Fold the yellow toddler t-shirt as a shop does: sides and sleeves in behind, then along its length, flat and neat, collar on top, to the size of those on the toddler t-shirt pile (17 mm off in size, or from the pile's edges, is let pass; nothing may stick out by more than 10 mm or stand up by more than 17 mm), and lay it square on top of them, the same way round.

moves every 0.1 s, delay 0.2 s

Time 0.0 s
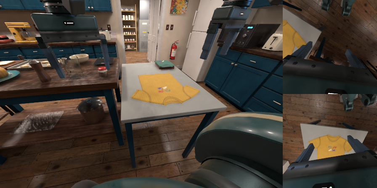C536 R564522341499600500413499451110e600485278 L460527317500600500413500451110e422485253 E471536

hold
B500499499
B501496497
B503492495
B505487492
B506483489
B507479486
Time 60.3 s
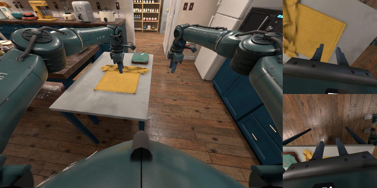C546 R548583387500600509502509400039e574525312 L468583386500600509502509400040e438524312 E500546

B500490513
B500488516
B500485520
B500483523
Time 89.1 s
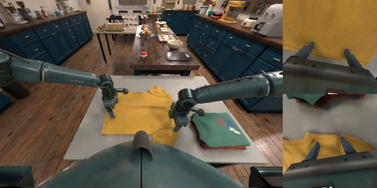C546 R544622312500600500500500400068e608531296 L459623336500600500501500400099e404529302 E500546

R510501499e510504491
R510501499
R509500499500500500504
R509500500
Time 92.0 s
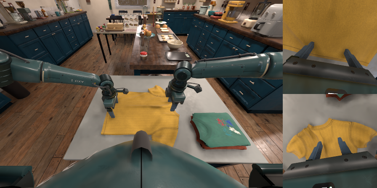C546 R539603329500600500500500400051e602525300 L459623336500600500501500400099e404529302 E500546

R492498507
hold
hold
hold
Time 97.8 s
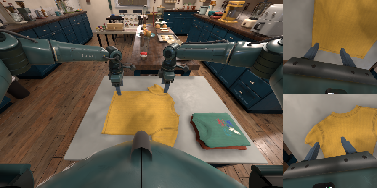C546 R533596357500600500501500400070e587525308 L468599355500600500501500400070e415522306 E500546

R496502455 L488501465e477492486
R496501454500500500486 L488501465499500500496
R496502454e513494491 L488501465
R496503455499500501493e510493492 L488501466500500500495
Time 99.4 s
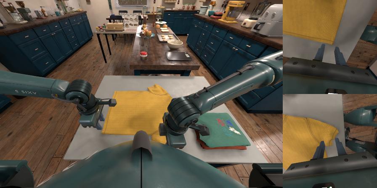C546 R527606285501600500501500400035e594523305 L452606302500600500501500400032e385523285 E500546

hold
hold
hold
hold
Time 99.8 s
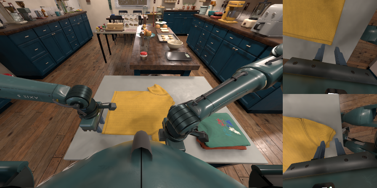C546 R527609282500600500500500400032e592526306 L452609301500600500501500400032e385524285 E500546

R501503500 L500503501
R502507500 L500507502
R504512499 L500512503e501512503
R506515498 L500515504e500517503
R506516498 L500516504e502515504
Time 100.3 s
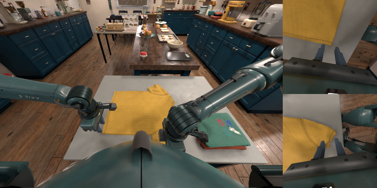C546 R527610283500600500500500400032e593527306 L452610301500600500501500400032e385525285 E500546

R505517498 L500516504
R503517499 L500517502
R501516499 L500517501
R500513500 L500514500
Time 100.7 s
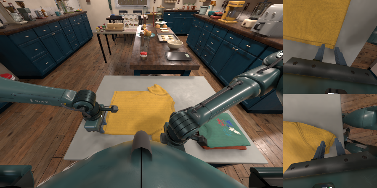C546 R529617282500600500500500400032e594532306 L452617303500600500501500400032e385531287 E500546

R500510500 L500509500
L500505500
hold
R500503500
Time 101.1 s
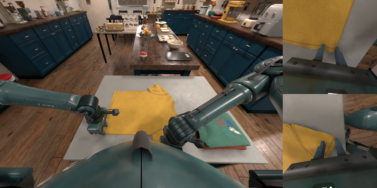C546 R530622282500600500500500400032e593536306 L452623303500600500501500400032e386534288 E500546

hold
R500503500499500499495 L500502500500500500494
R500503501
R500503502500500500490 L500502501499500500490
R501503503 L500502502
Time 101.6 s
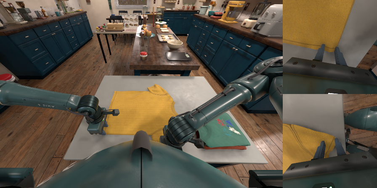C546 R530623282500600500500500400031e593536307 L452623304500600500501501400031e386534289 E500546

R501503503500500500496 L500502502499500500497
R500503504 L500502503
R500503504501500500495 L500502503500500500495
R500503505 L500502503
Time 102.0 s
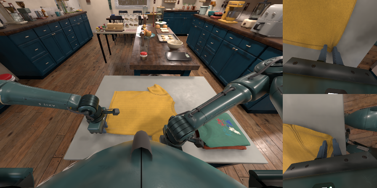C546 R530623282500600500500500400018e594536307 L452623304500600500501500400018e387534289 E500546

R501503504500500500496 L500502502500500500496
R501503504 L500502503
R501503504500500499497 L500502503499500500497
R501503504 L500502503
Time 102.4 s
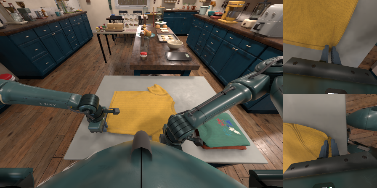C546 R530623283499600500501500400010e594536306 L452623305500600500501500400010e387534289 E500546

R501503504500500500495 L500502503500500500495
R501503504 L500502504
R501503504
L500502502
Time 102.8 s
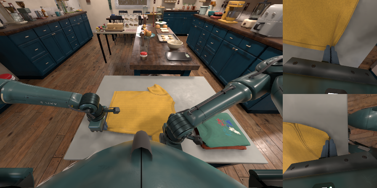C546 R530623284500600500501500400002e594535306 L452623306500600500501500400002e387534290 E500546

hold
hold
hold
R500498502 L499501501
R500492503 L499498501
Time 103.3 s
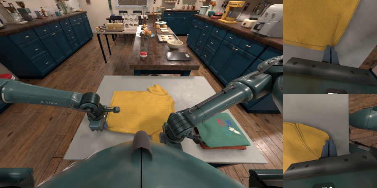C546 R530623285499600499501499400002e594535306 L452623307500600500501500400002e387534290 E500546

R500484503 L499495501
R500478504 L500493501
R500477506499501499500 L500492502499500500500
R500479509498501499500e504480496 L500493503498500500500
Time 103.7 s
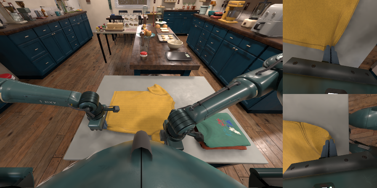C546 R530618286500600500501500400002e595532305 L452621307500600500501500400002e387533289 E500546

R500480512497500500500 L500493504497500500500
R500481514497500500500 L500493504496500500500
R501483515495500500500 L500495504495500500500
R501485516494500500500 L500496505494500500500
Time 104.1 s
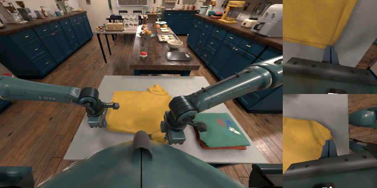C546 R530609290500600497500497400002e597525303 L452618308500600497501497400002e387532289 E500546

R501487517493500500500 L500496506493500500500
R500488518493500500500 L500495505493500500500
R500489519493500500500 L499496505493500500500
R500490520493500500500 L500497506493500500500e507498506
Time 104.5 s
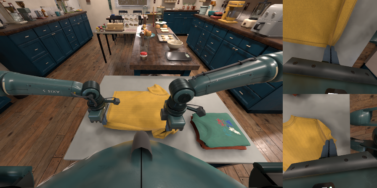C546 R530602297500599487500487401002e600522301 L452616311500599487501487401002e388531290 E500546

R501492521493500500500 L500498506493500500500e508498507
R501494521493500499500 L500498506493500500500
R500496521494500499500 L500498506493500500500
R500498521494500500500 L500499506493500500500
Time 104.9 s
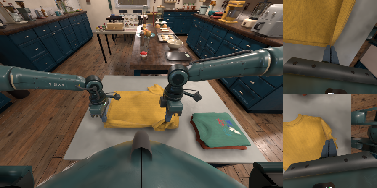C546 R530598306500597477500477403002e599522301 L452614313500597477501477403002e391530292 E500546

R501499522494500500500 L500499507494500500500
R501499522493500500500 L500499507494500500500
R500501522493500500500e487504508 L500500506493500500500
R500502521494500500500 L500501506494500500500
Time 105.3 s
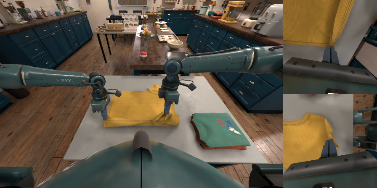C546 R530597316500595467501467405002e596524304 L452614316500595468500468405002e394531295 E500546

R500503517496500500500 L500500505495500500500
R500503511497500500500 L500500504496500500500
R501502506498500499500
R500501502
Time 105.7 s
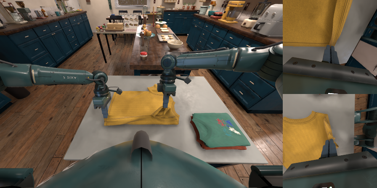C546 R529597324500591460501460409002e591527307 L452614318501591459500459409002e397533298 E500546

hold
hold
hold
hold
hold
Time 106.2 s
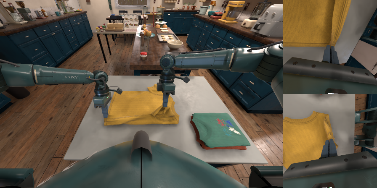C546 R529598325501591459500459409002e589527308 L452614319500591459500459409002e398533298 E500546

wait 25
R500501504498500500500 L500500502498500500500
R500502509497500500500 L500500504497500500500
R500504514496500500500 L500501506495500501500
R500506517495500500500 L500502507494500501500
R501509518493500500500 L500502507494500500500
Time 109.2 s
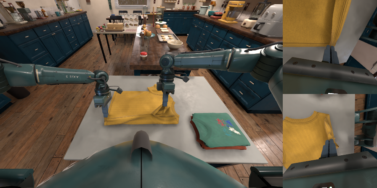C546 R529598327501590456500456410002e588529308 L452614319501590457500457410002e399534299 E500546

R501510518493500500500 L500503506493500500500
R500511517494500500500 L500503506493500500500
R500513516494500500500 L500503505493500500500
R500514514494500500500 L500504504494500500500
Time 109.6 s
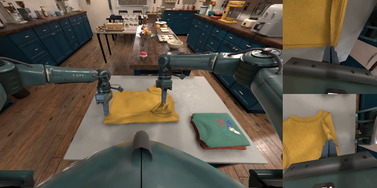C546 R530602334500585448500448415002e580534312 L451615322500586448501448414002e403537302 E500546

R500515513494500499500 L500504504494500500500
R500517511494500499500 L500504503494500500500
R500518509494500500500 L500504503495500500500
R501519508 L500506502497500500500
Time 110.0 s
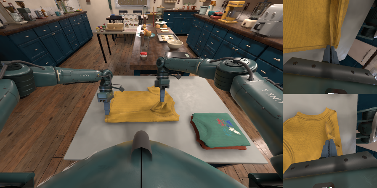C546 R529608341500580440500440420002e569542314 L452617324500580440501440420002e408540305 E500546

R501520506499500500500 L500506502498500500500
R500517503 L500504501
R500512501 L500503500
R500506501
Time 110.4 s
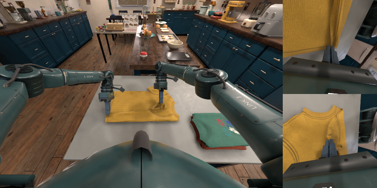C546 R530616345500577436501436423002e556551314 L452619325501577436501436423002e411544306 E500546

hold
hold
hold
R500500501 L500500504
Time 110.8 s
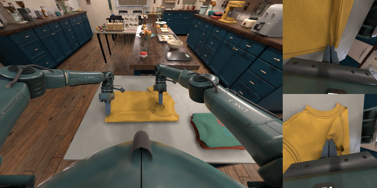C546 R529620345500577436501436423002e553554313 L452620325500576436501436424002e412544306 E500546

L500501507
R500501501 L500501509
R500500502 L499500508
R500500501 L500500505
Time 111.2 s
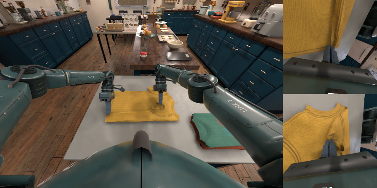C546 R529620345500577436500436423002e552555313 L452620327501576436501436424002e413545307 E500546

hold
hold
hold
hold
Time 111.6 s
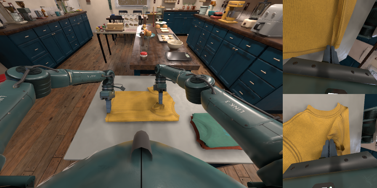C546 R529620346500577436501436423002e550555312 L451620329501576436501436424002e415545308 E500546

hold
R500499499500500500510 L499499499500500500510
R500498498500500500513 L499497497500500500513
R500496497 L500496496
R500495496500500500514 L501496496500500500511
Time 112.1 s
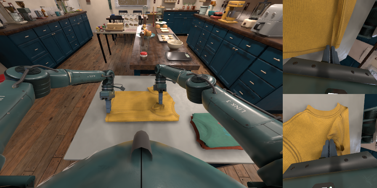C546 R529620345500577436501436423006e551555312 L451620329500577436501436423009e415545307 E500546

R500496496 L501496497
R500498497500500500505 L500497498501500500504
R500500499504500500500e516489501 L500499499504500500500
R500501501509500500500e525481501 L500501499509500500500
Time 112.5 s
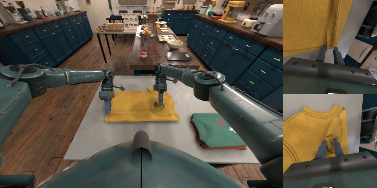C546 R529618344500577436501436423028e557552313 L451618327500577436501436423028e413544307 E500546

R501502501514500500500 L499502500513500500500
R501503501516500500500 L499502501516500500500e482484492
R500503501517500500500 L500503501517500500500
R500503502517500500500 L500503502517500500500
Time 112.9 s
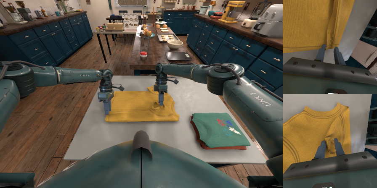C546 R529618344500584446500446416029e566546314 L451618327500584446501446416028e408540305 E500546

R500503502517499500500 L500503502517500500500
R500503502517499500500 L500503502517500500500
R500503503517500500500 L500503502517500500500
R500502504516500501500e514487495 L500502504516500499500
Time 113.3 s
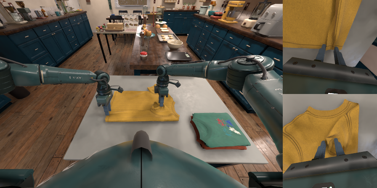C546 R530619344501596472500472404029e578539312 L451619328500596472501472404028e400534300 E500546

R499501505515500501500e510487496 L501502505515501499500
R500501507513500500500 L500501507513501500500
R500501511508500500500 L500501510507500500500
R500501514 L500501513
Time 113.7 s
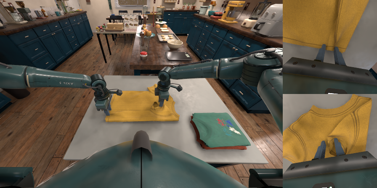C546 R529620346500600493500493400029e584533310 L451620330500600493500493400028e395532296 E500546

R500500516 L500500514500500500500
R500500516 L500500514
R500500515 L500500514e507497505
R500499515 L500500514e507498505
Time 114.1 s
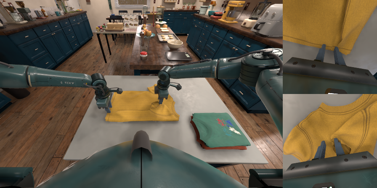C546 R529620352500600500500500400029e584533310 L451620335500600500500500400028e396532297 E500546

R500499516 L500498515
R500498515 L500498514
R501493512 L500493512
R500488508 L500489508
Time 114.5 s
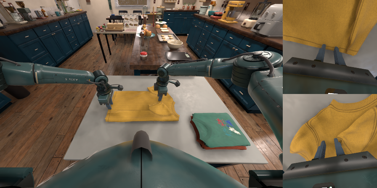C546 R529620359500600500500500400029e580535312 L451620342500600500500500400028e399532299 E500546

R500485506 L500485506
R500485504 L500485504
R500485503 L500485503
R500485502e499490500 L500485502
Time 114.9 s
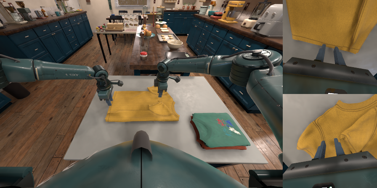C546 R529615363500600500500500400029e579535312 L451615345500600500500500400028e400531300 E500546

R500487502 L500488502
R500491501 L500491501
hold
hold
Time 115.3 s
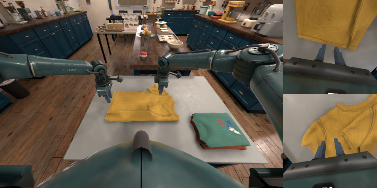C546 R529609364500600500500500400029e579531312 L451610346500600500500500400028e399528299 E500546

R500500500 L500500500
hold
B501500501
B507498511
B518495526
B526493536
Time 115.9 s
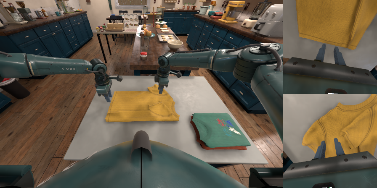C546 R529609364500600500500500400029e579531312 L451609346500600500500500400028e399527299 E500546

B525493533
B514496519
hold
hold
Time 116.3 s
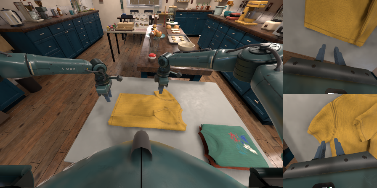C546 R529609363500600500500500400029e579530310 L451609346500600499500499400028e399527298 E500546

hold
hold
hold
hold
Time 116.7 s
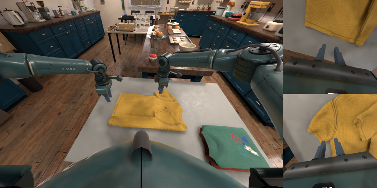C546 R529609364500600500500500400029e579531312 L451609346500600500500500400028e399527299 E500546

R504500505500501500500 L504500507500501500500
R508500511500502500500 L509501515500502500503
R512500517500503500500 L515502523500503500500
R516500521500504500503 L519502529500504500500
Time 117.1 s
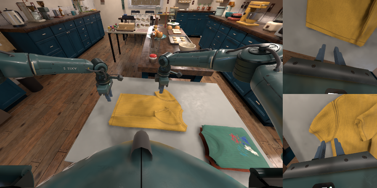C546 R531609365500600500499500400029e579531312 L452609348500600500499500400028e400528300 E500546

R517500523500504500500 L521502531501504500500
R517500523500504500500 L520501531501504500500
R513500518500503499500 L516501525500504500500
R510500513500502499500 L511501518
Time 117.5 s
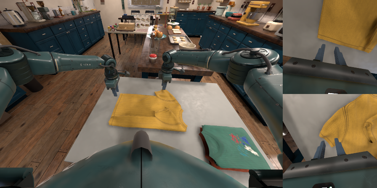C546 R537609374500600500494500400032e576534313 L460610360500600500494500400031e411531306 E500546

R505499507 L505500509501501500500
L502500503
hold
hold
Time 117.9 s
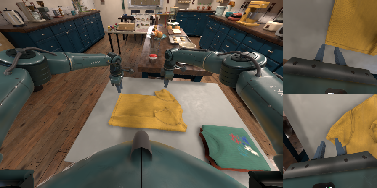C546 R541609379500600500491500400032e572537313 L464610367500600500490500400031e420534310 E500546

R500505500 L500504500
R499510500 L500509500
R498517500 L500514500
R498520499 L499518501
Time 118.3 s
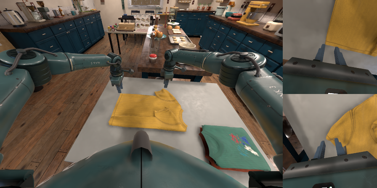C546 R541610379500600500491500400032e572537314 L464611367500600500491500400031e420534310 E500546

R499523499e494509500 L499520501
R500521500e494509500 L500520500
R500517500 L500517500
R500512500 L500513500
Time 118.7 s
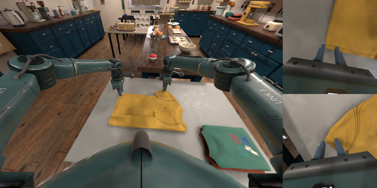C546 R540619379500600500491500400032e570541314 L464619367500600500491500400031e422538310 E500546

R500506500 L500506500
R500502500
hold
hold
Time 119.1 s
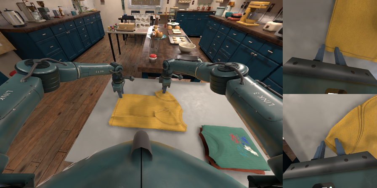C546 R540623379500600500491500400031e568545314 L464623368500600500491500400031e423541311 E500546

R500502499500500500495 L500502499500500500496
R500502498500500500490 L500502498500500500490
R500502498 L500502497
R500502498500500500496 L499502498500500500497
L499502497
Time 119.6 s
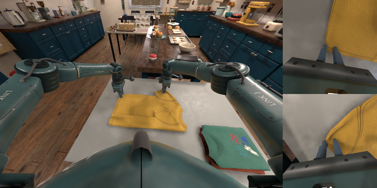C546 R540623379500600500491500400022e569545314 L464623367500600500491500400021e423541311 E500546

R500502498500500500496 L499502498500500500495
R500502497 L499502498
R500502497500500500496 L499502498500500500496
L499502497
